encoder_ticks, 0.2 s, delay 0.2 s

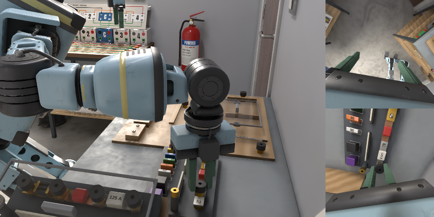R joints 109 96 -77 83 -89 90 -98, 361 -686 880, 0 0 -100, 100 -10 0, 23. L joints 13 120 34 113 121 -90 37, 418 369 1046, 0 0 -100, 0 -100 0, 110. Torso joints 344. Base. Camera 128 -1147 1255, 29 87 -39, 95 -32 0
3285,3145,1173,2992,1040,3077,936,23,2192,3413,2439,3333,3423,1026,2466,110,344,0,0,2048

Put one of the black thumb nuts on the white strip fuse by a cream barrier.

3274,3145,1164,2994,1038,3058,932,19,2192,3413,2439,3333,3423,1026,2466,110,344,0,0,2048
